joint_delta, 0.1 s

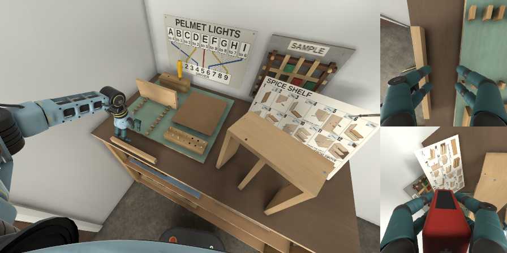R joints 129 105 -79 131 -83 98 66, 364 -400 468, 63 1 -78, -60 64 -48, 34, tips 19 -23 130, 19 27 130, -19 24 130, -19 -25 131. L joints 76 55 -100 79 -94 67 6, 511 348 61, 0 0 -100, 94 -34 0, 46, tips 19 31 131, 19 -31 131, -19 -31 131, -19 31 131. Torso joints 763. Base. Head 8 52. Camera 128 10 656, 61 9 -79, 14 -99 0

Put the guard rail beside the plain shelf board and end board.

R501500502500501502500485t499536482i503445453m503448455r503555454 L497531490589468492564499t500500500i500500500m500500500r500500500
